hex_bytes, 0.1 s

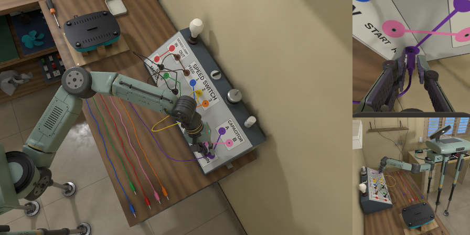R 214 903 251, 48 81 -34, 85 -52 -3, 18. Base. Camera 1008, 9 91 40, 100 -10 0

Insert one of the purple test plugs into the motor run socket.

7DF8027D67F68757F8D9C800800800
